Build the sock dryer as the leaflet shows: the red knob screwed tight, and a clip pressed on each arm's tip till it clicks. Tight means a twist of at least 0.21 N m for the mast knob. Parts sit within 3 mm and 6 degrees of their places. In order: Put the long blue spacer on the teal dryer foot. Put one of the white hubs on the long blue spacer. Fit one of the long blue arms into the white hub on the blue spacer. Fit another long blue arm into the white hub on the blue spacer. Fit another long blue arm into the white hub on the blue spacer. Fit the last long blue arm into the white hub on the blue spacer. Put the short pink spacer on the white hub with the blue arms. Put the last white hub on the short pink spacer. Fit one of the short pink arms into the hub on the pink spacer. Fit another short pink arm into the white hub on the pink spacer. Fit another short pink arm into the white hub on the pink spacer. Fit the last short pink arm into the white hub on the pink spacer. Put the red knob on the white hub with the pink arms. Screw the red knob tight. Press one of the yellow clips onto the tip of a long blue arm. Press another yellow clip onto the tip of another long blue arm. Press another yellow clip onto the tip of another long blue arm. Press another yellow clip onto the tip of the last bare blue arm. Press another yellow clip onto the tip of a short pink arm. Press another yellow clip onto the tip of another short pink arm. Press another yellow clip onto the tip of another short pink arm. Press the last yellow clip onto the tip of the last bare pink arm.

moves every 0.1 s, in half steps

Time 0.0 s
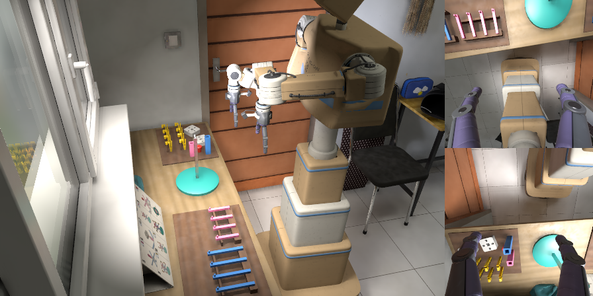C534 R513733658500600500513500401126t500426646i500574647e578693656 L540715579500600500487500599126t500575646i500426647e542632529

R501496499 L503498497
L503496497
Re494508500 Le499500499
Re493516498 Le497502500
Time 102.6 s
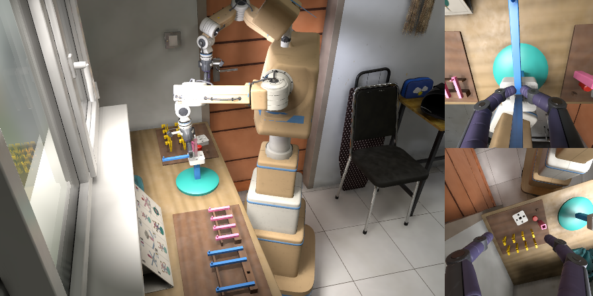C534 R479706692500600499491499400090t500447646i500553647e521617721 L462750603508600498475504597006t500511645i500488646e475653562

Lt500503500i500497500
Lt500505500i500495500
L501494499t500509500i500492500
L501480499t500508500
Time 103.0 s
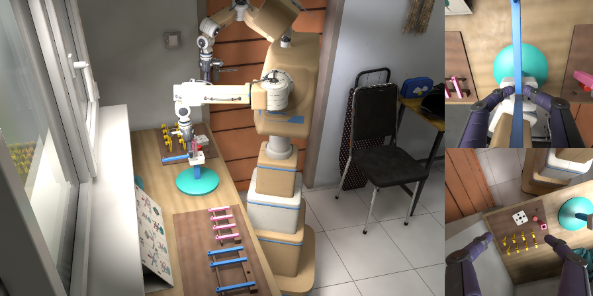C534 R479706692500600499491499400090t500447646i500553647e521617721 L462749603508600498475504597018t500517645i500483646e475653562

L500462497t500505500
L497448486t500502501
L495442469
L499452436500500497500
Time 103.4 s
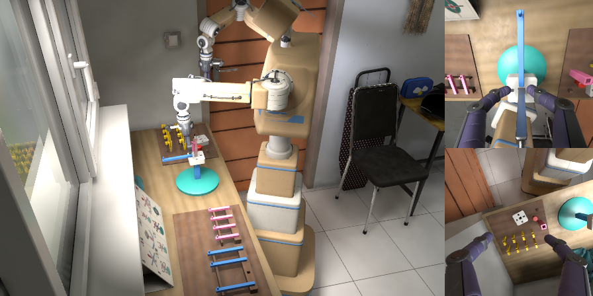C534 R479706692500600499491499400090t500447646i500553647e521617721 L461740601508600498475504597027t500522646i500478646e474647557

L507468404501502496500e490464409
L519482384e497464391
L530492376501502496500
L540504380501502496500
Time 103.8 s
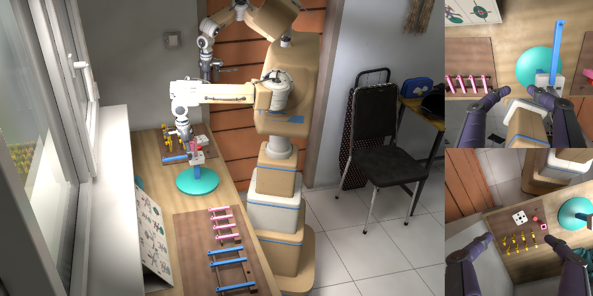C534 R479706692500600499491499400090t500447646i500553647e521617721 L463736579510600500477503597028t500522646i500478646e473640535

L544512382501502496500
L550516388501502496500
L554520392501500496500
L557524395
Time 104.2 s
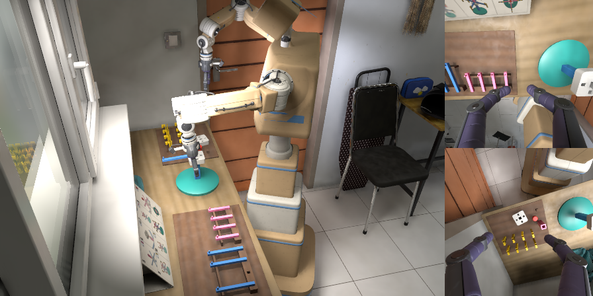C534 R479706692500600499491499400090t500447646i500553647e521617721 L473740555512599501478502597028t500522646i500478646e480642511

L561526396500500497500
L564528399500502497500
L565532398500502497500
L565534400501502499500
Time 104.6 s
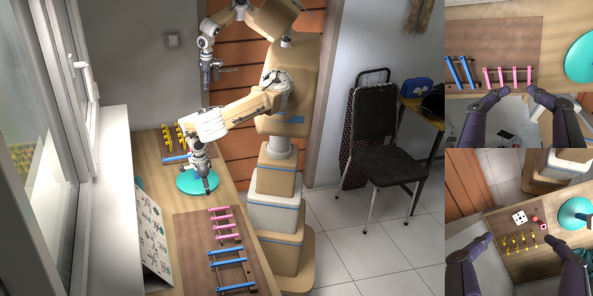C534 R479706691500600499491499400090t500447646i500553647e521617721 L485746533514599502478501598028t500522646i500478646e494646492

L568536403e593532429
L568536406
L569538402499500499500
L566540408
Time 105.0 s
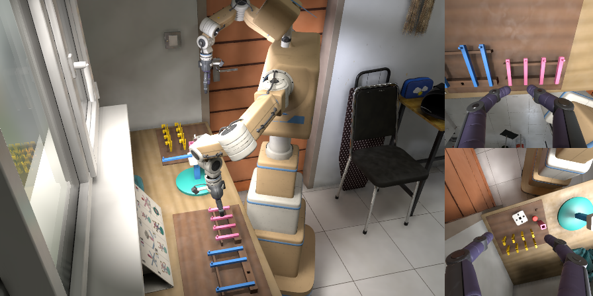C534 R479706691500600500491500400090t500447646i500553647e521617721 L498754513514599503479501598028t500522646i500478646e514651478

L569542408501500499500
L566542408
L566544408
L558540419
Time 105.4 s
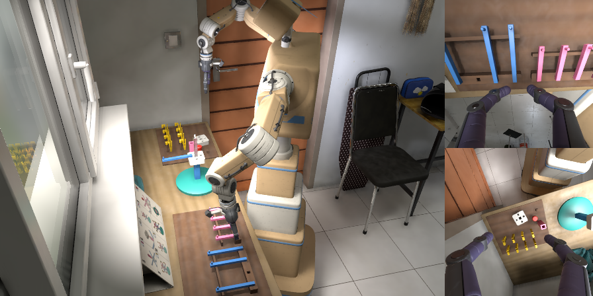C534 R479706691500600500491499400090t500447646i500553647e521617721 L512764493516599503479500598028t500522646i500478646e528650473

L549534430
L535524450499502501500
L523516466
L512506483
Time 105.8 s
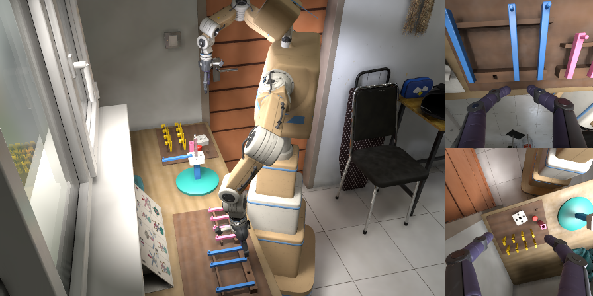C534 R479706691500600500491500400090t500447646i500553647e521617721 L519770481516599503480500598028t500522646i500478646e530650473

hold
hold
hold
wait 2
L500496506
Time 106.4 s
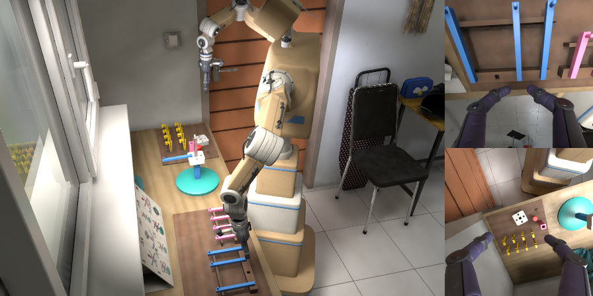C534 R479706691500600500491500400090t500447646i500553647e521617721 L520771480515599503480500598028t500522646i500478646e530650473

hold
L501496504
hold
hold
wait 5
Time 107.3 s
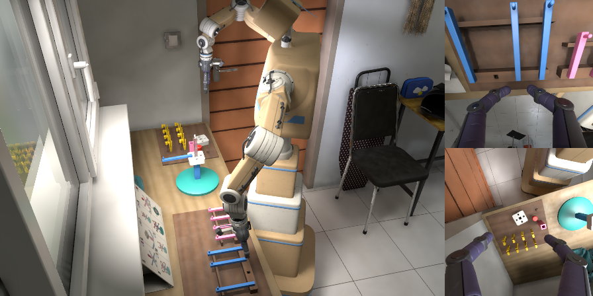C534 R479706691500600500491500400090t500447646i500553647e521617721 L519771481515599503480500598028t500522646i500478646e530650473

L501508501
L500522500
L500534500
L503538500500498500500
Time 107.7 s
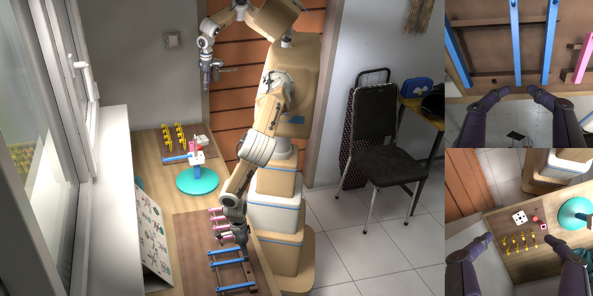C534 R479706691500600500491500400090t500447646i500553647e521617721 L519776481516599503479500598028t500522646i500478646e526653474

L504534501
L503524503e481522510
L503512503e496514504
hold
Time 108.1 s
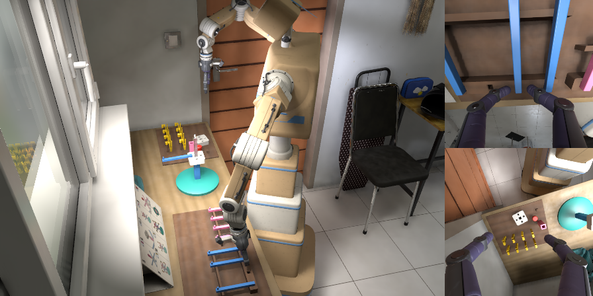C534 R479706691500600500491500400090t500447646i500553647e521617721 L519781481516599503479500598028t500522646i500478646e521657476

hold
hold
Lt500495500i500504500
hold
Lt500495500i500504500
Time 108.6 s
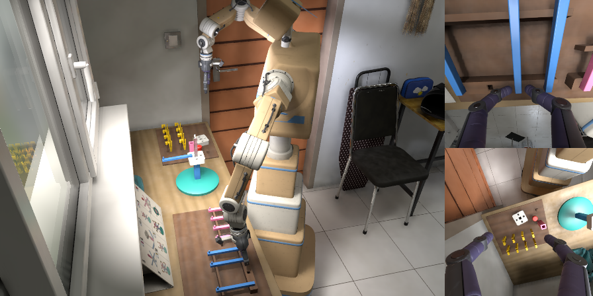C534 R479706691500600500491500400090t500447646i500553647e521617721 L519781481515599503479500598020t500518646i500481646e521657476

Lt500495500i500504500
Lt500495500i500504500
Lt500495500i500504500
Lt500495500i500504500
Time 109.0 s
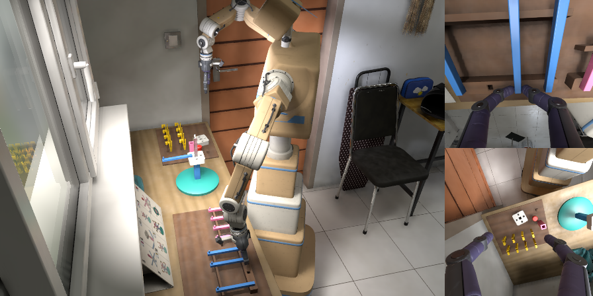C534 R479706691500600500491500400090t500447646i500553647e521617721 L519781481515599503479500598011t500512646i500485646e521657476

Lt500495500i500504500
Lt500494497i500509497
Lt500482490i500527486
Lt500472481i500541472
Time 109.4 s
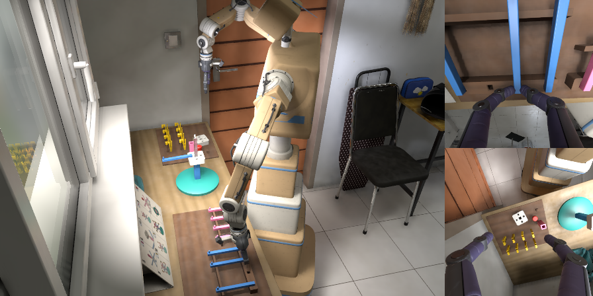C534 R479706691500600500491500400090t500447646i500553647e521617721 L519781481515599503479500598006t500509645i500487646e521657476

Lt500470480i500543468
L501490501i500544469
L501478501
L501468501t500472482
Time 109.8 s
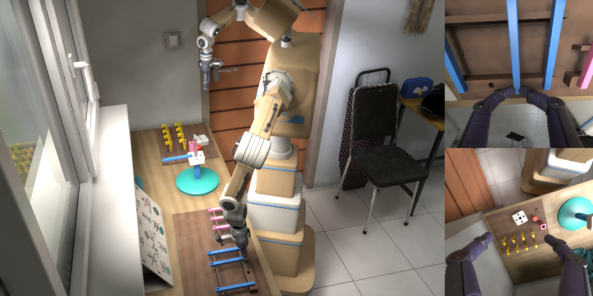C534 R479706691500600500491500400090t500447646i500553647e521617721 L519779481515599503479500598005t500508645i500487646e523656475

L503466500
L503464500
L501464501
L500464506
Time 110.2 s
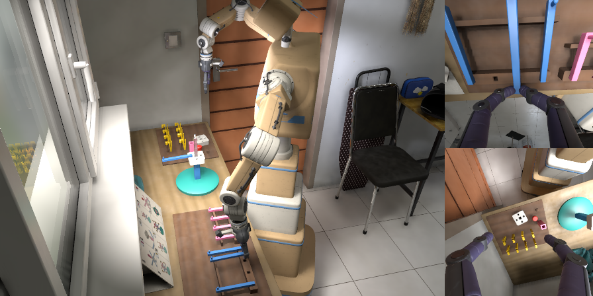C534 R479706691500600500491500400090t500447646i500553647e521617721 L519772481515599503479500598005t500508645i500487646e528651473

L497464514500496500500
L488464534500488500500
L477462559500480500500
L466458583500472500500
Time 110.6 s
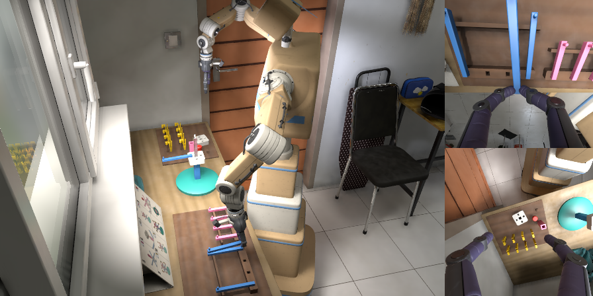C534 R479706691500600500491500400090t500447646i500553647e521617721 L516764490514599504469500595005t500508645i500487646e531648472

L458456600500464500500
L455458608499462501500
L453460613499460501500
L453462610500460500500
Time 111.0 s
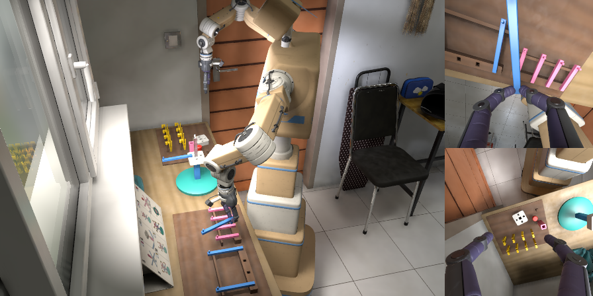C534 R479706691500600500491500400090t500447646i500553647e521617721 L506756512512599507444501583005t500508645i500487646e524650474

L452464611500458500500i500544468
L452466611499456499500
L452466611497456500500
L453468613497456500500e400510564
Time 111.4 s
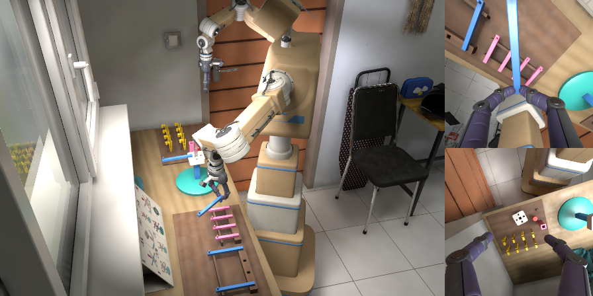C534 R479706691500600500491500400090t500447646i500553647e521617721 L495749535509599509422501562005t500508645i500487646e507655483

L452470614497454500500e400504575
L452472611499452499500e408504586
L450474612499450499500e417502592
L453478613499450499500e425500601
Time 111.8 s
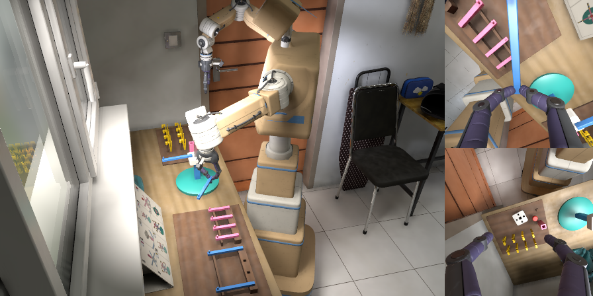C534 R479706691500600500491500400090t500447646i500553647e521617721 L485744559506599510405503532005t500508645i500487646e488656500

L453480615499448501500e434496607
L456484615499448501500e445496610
L457488617499450499500e452480620
L460490608499456499500e465480613
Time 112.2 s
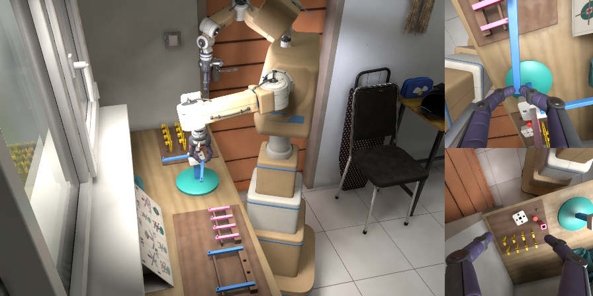C534 R479706692500600500491500400090t500447646i500553647e521617721 L475742583504599510400504496005t500508645i500487646e476654524

L465490596499462501500
L475492577500470500500
L485494554500480500500
L491496531501488501500
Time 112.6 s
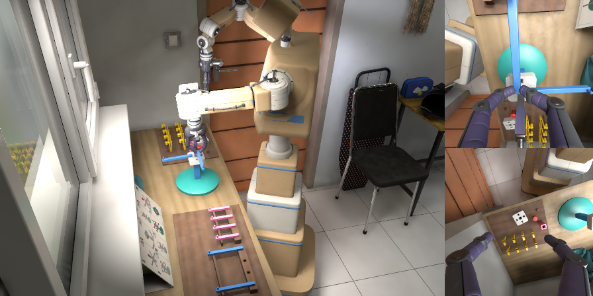C534 R479706692500600499491499400090t500447646i500553647e521617721 L470741598502600510403504477005t500508645i500487646e473653541

L497496511
L500496500501498501500
hold
L503498497
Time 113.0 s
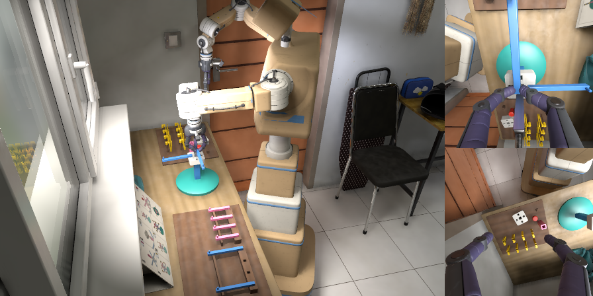C534 R479706692500600499491499400090t500447646i500553647e521617721 L470741599501599511403504475005t500508645i500487646e473653542

hold
Lt500473483i500544467
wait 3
L501498499
L500504497497500500500
L497508497
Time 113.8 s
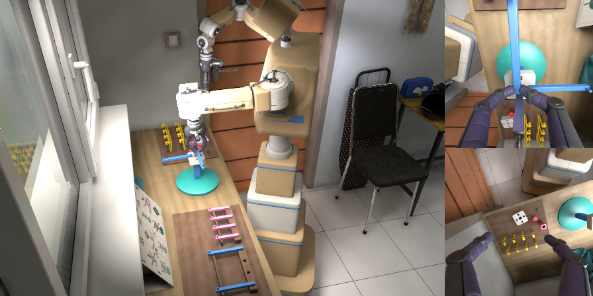C534 R479706692500600499491499400090t500447646i500553647e521617721 L470741599501600510403504476005t500508645i500487646e473653543

L499508499497500500500
L499508499499500499500
L500508497
L500510497
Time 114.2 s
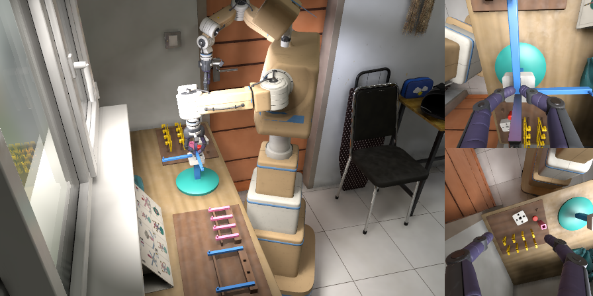C534 R479706692500600499491499400090t500447646i500553647e521617721 L469744599502600509403504476005t500508645i500487646e473654544

L503510497
L504508499
L501508499
L501510499
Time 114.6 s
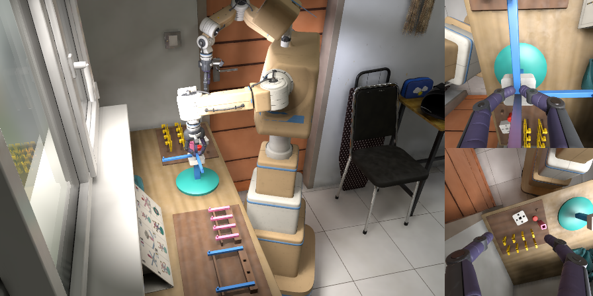C534 R479706692500600499491499400090t500447646i500553647e521617721 L469746599502600509403504476005t500508645i500487646e473656544

L501510499
L501508499
L503508500
L504510499
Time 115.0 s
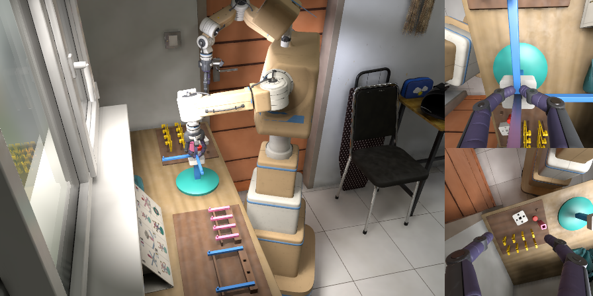C534 R479706692500600499491499400090t500447646i500553647e521617721 L469749599502600509403504476005t500508645i500487646e474657544

L504508499
hold
L501500499
hold
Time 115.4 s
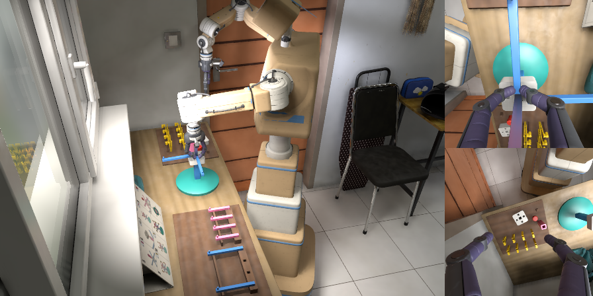C534 R479706692500600499491499400090t500447646i500553647e521617721 L469750599502600509403504476005t500508645i500487646e474658544

hold
L501498499t500483491i500530483
Lt500497499i500506498
L501496499t500502500i500499500
Lt500503500i500497500
Lt500509500i500493500
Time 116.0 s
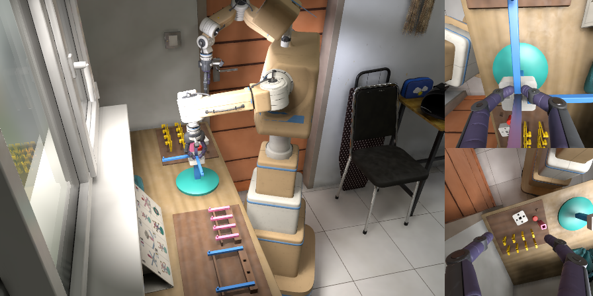C534 R479706692500600499491499400090t500447646i500553647e521617721 L469750598502600509403504476012t500512645i500484646e474658544

L501494499t500511500i500491500
L503480497i500494500
L503462494t500504501i500498501
L506448483500504500500
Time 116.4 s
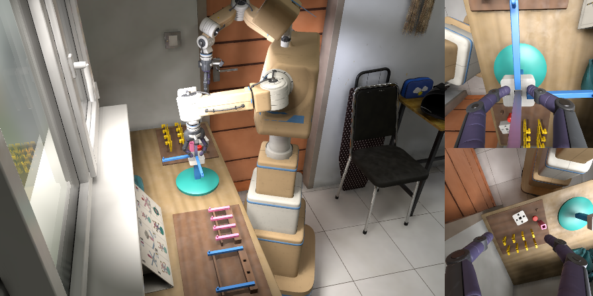C534 R479706692500600499491499400090t500447646i500553647e521617721 L469745598502600509403504476028t500522646i500477647e473656543

L512442469500512500500i500501500e496450470
L525452437500528500500e501444443
L538466407500542500500e511454414
L547486387501552501500e521482396
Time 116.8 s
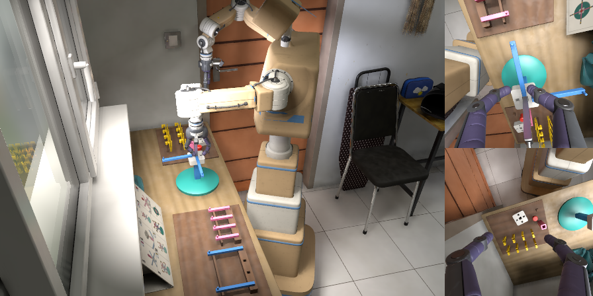C534 R479706692500600499491499400090t500447646i500553647e521617721 L474736583503600509400503498027t500522646i500478646e474646531

L551502380503556500500e531500392
L552516385501554499500e542508392
L552526390501552499500e548512403
L555532393501550499500e558524407
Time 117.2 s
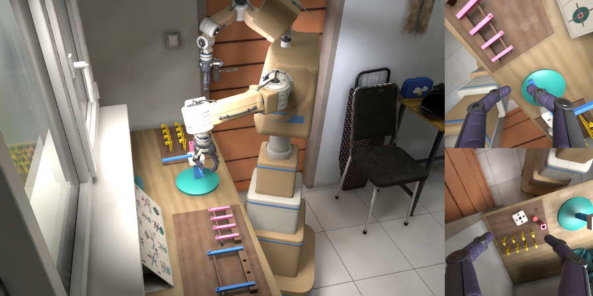C534 R479706692500600499491499400090t500447646i500553647e521617721 L484741559506599509407502536027t500522646i500478646e482647508

L555538390501552499500
L552540396503550500500
L554544397503548500500
L555546399501548499500
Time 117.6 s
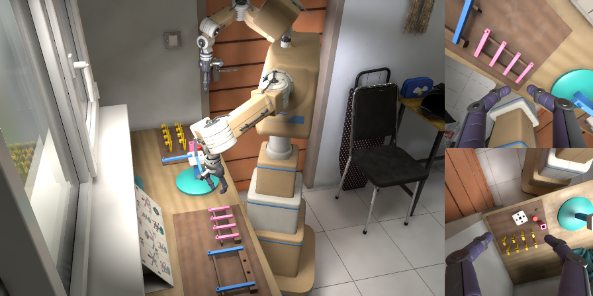C534 R479706691500600499491499400090t500447646i500553647e521617721 L495750537510599508425502566027t500522646i500478646e498652489

L555548396501548499500
L554548400501546501500
L555550399501546501500
L555548399501544499500
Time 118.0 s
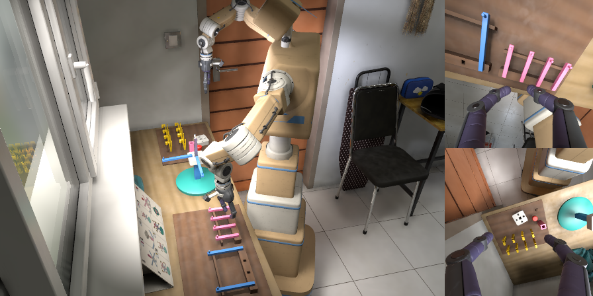C534 R479706691500600499491499400090t500447646i500553647e521617721 L506761516513599506450501587027t500522646i500478646e515653478

L552546405501542499500
L549542410501540499500
L542532423501534501500
L533522442501524501500
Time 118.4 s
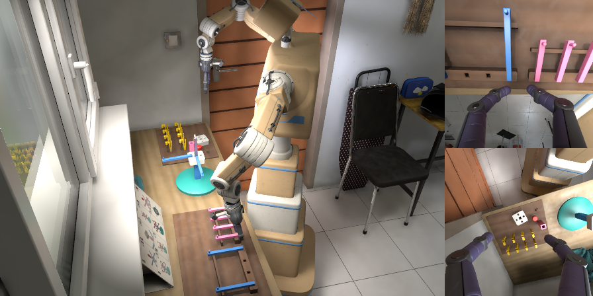C534 R479706691500600500491500400090t500447646i500553647e521617721 L515769498515599504474500597027t500522646i500478646e524652475

L523514461500516500500
L513506482
hold
L501496501
hold
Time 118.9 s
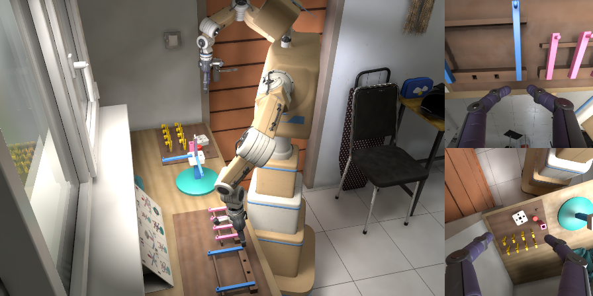C534 R479706691500600500491500400090t500447646i500553647e521617721 L517771494516599503479500598027t500522646i500478646e525652474

hold
hold
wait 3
L500508503
L500520503
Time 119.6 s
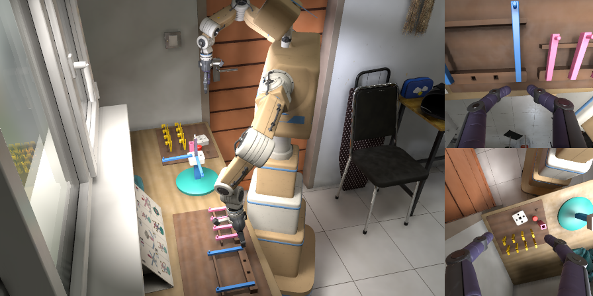C534 R479706691500600500491500400090t500447646i500553647e521617721 L516772494515599503479500598027t500522646i500478646e524653474

L500532503
L500538503501502501500
L501534501e483528511
L501524501e493522507
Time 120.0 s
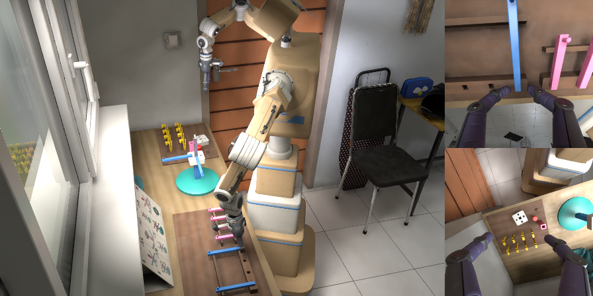C534 R479706691500600500491500400090t500447646i500553647e521617721 L516780494515599503480500598027t500522646i500478646e519658477

L504512501e491512506
hold
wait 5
L503498500
hold
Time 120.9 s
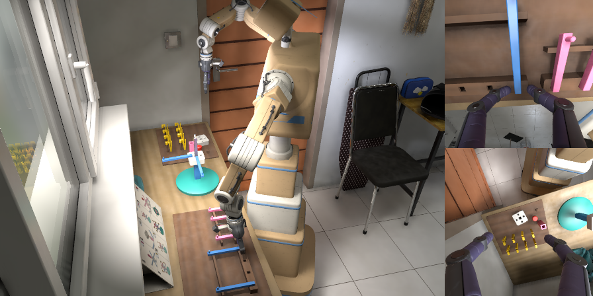C534 R479706691500600500491500400090t500447646i500553647e521617721 L516781494515599503480500598027t500522646i500478646e518659478

hold
hold
Lt500495500i500505500
hold
Lt500495500
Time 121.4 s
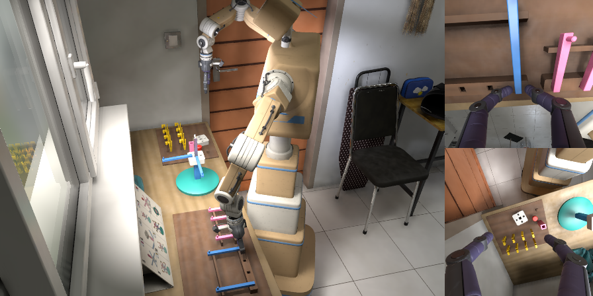C534 R479706691500600500491500400090t500447646i500553647e521617721 L516781494515599503480500598019t500518646i500482646e518659478

Lt500495500i500505500
Lt500495500i500505500
Lt500495500i500505500
Lt500495500i500505500
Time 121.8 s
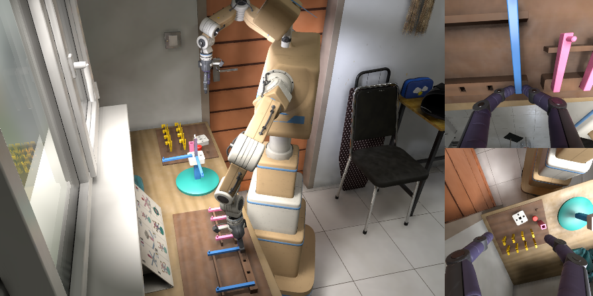C534 R479706691500600500491500400090t500447646i500553647e521617721 L516781494515599503480500598010t500512647i500486647e518659478

Lt500494498i500508497
Lt500482490i500526486
Lt500472482i500540472
Lt500470480i500543468
Lt500470481i500544468
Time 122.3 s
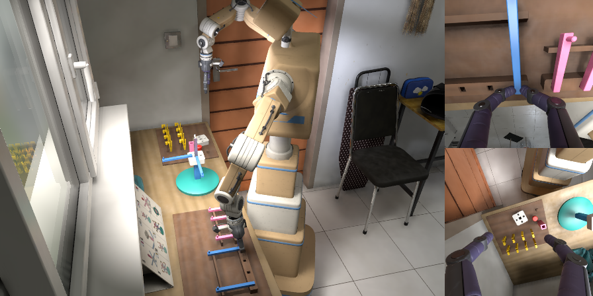C534 R479706691500600500491500400090t500447646i500553647e521617721 L516781494515599503480500598005t500509645i500488646e518659478

L501496501
hold
L501490501t500471482
L503480500
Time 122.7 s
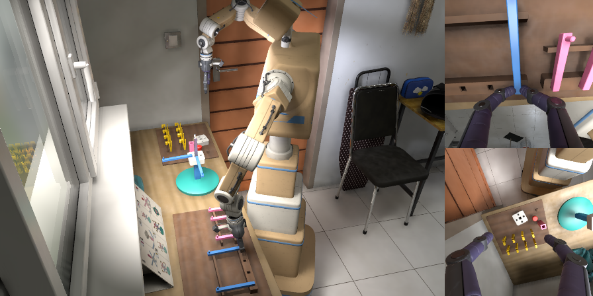C534 R479706691500600500491500400090t500447646i500553647e521617721 L516780494515599503480500598005t500509645i500488646e519659477

L501470501
L501466501
L501464501
L501464501
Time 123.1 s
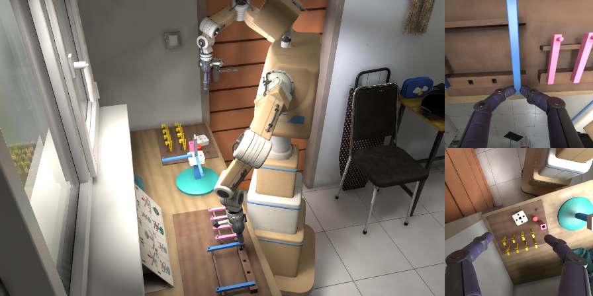C534 R479706691500600500491500400090t500447646i500553647e521617721 L516774494515599503480500598005t500509645i500488646e523655475

L500466506500496500500
L496464513500492500500
L485462528500482500500
L472460552499468501500
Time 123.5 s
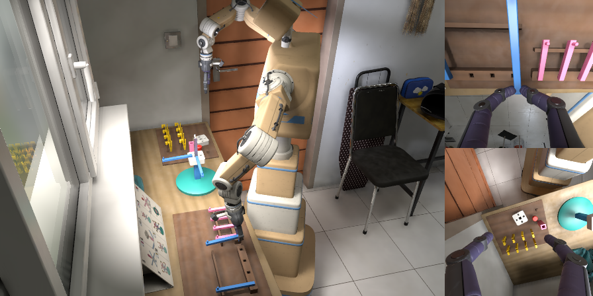C534 R479706691500600500491500400090t500447646i500553647e521617721 L514767498514599505471500596005t500509645i500488646e526651474

L461458574497454500500
L449456591500444500500
L448456598500440500500
L448454604500434500500
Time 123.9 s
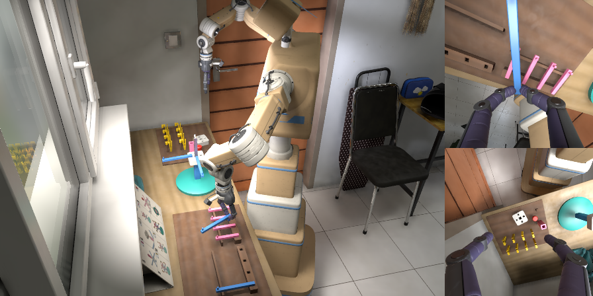C534 R479706691500600500491500400090t500447646i500553647e521617721 L503758517511599509436500576005t500509645i500488646e520652476

L451456604497432500500
L452456608497430500500
L456458610499430499500e413512554
L459458610500428500500e412502561
